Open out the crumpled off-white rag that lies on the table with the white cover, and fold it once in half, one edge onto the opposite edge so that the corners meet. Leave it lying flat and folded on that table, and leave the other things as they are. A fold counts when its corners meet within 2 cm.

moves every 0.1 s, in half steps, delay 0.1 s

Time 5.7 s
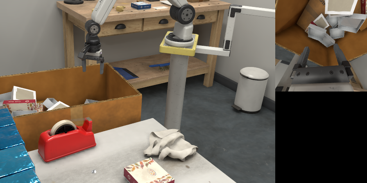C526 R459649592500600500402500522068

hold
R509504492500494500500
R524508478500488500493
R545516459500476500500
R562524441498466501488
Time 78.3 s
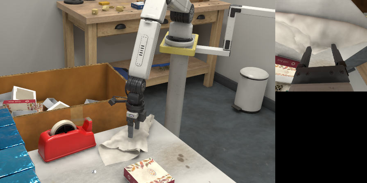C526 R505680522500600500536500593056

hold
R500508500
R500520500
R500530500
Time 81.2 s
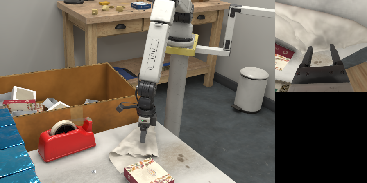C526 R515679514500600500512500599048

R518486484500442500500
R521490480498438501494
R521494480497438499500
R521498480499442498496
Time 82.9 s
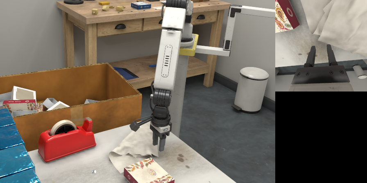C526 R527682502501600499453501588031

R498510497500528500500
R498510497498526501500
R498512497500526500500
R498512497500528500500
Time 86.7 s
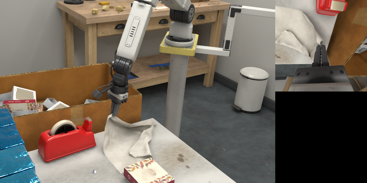C526 R483664528485599502423487563002

R423550542509466511500
R432558539508474509500
R448552530505480509500
R463540520504486507500
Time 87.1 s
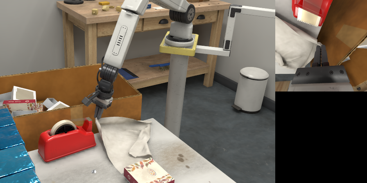C526 R468675537477597504413477543002

R481522511
hold
hold
hold
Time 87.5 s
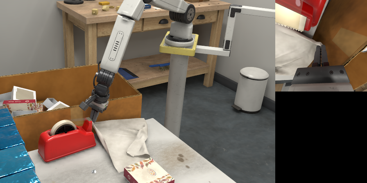C526 R464679539474597504411475539002

hold
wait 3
R500500500500500500526
hold
hold
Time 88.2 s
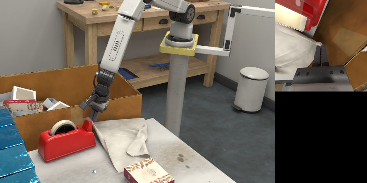C526 R464679539474597504411475539003

hold
R500498500
R503482498
R509462492
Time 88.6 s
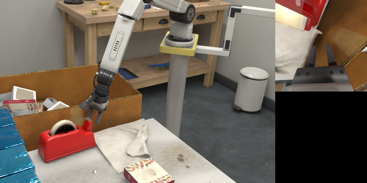C526 R464679539474597504411475539028

R532458471499498494500
R557464447498496485500
R579482426497494480500
R591500412498494478500
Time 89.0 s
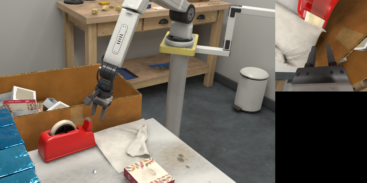C526 R471671533479598503410480538028

R597512406497496476500
R599514405495496477503
R595518409495494477500
R584526416495494480500
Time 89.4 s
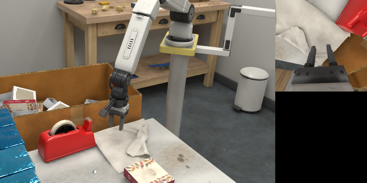C526 R491672514495600500406495535031

R565532434497498488500
R544536457
R523526477
hold
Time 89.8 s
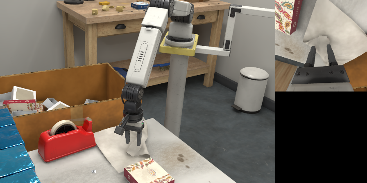C526 R506679500505600498406505533031

hold
hold
hold
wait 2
R498500501
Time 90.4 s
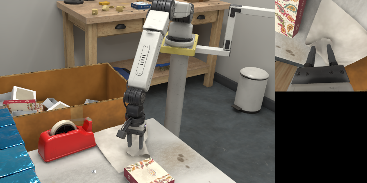C526 R507680499505600498406505533031

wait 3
R498514504500502500497
R497528507
R497534507500504500500
R498530504500504500500
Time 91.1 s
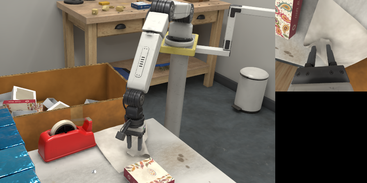C526 R506683499505600498406505534028

R498526504
R498520501
R500516500
R500512500500500500490
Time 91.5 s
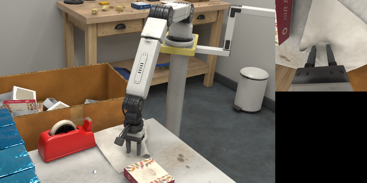C526 R506688500505600498407505535028

R498508501500500500490
R495506503500500500490
R493506504
R493506504500500500493
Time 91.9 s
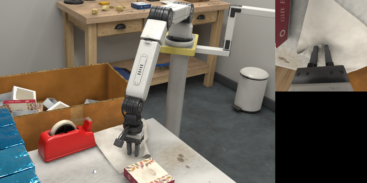C526 R505690500504600498407505535015

R493506504
R493506504499500498495
R491506505
R493506507
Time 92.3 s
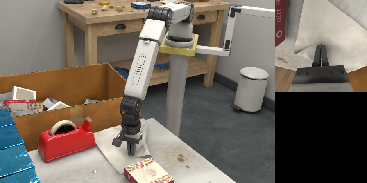C526 R504690500505600498407505535002

hold
R498506504
hold
hold
hold
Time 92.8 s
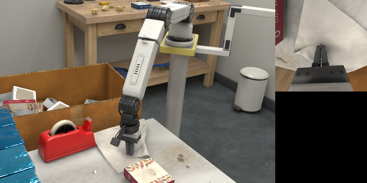C526 R502690501505600497407506535002

R512488504502494503500
R525468506503488505500
R542450503501478506500
R557442505501468506500
R571446506503460505500
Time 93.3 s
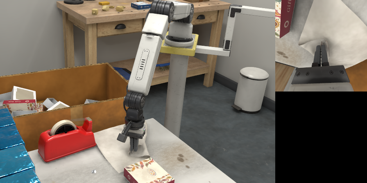C526 R507684502502600499404502527002

R581458507501454502500
R587480508500450500500
R590498509500448500500
R590516509502448499500
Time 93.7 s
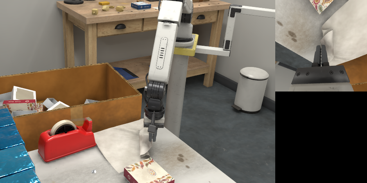C526 R524675503500600500400500494002

R585526509502448499500
R580540508500456500500
R572548507500468500500
R555546506500482500500
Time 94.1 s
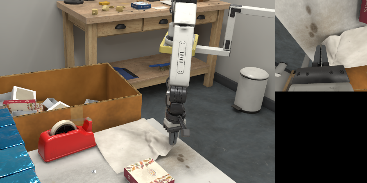C526 R542680505500600500409500459002

R537536503
R519520500499498498500
hold
hold
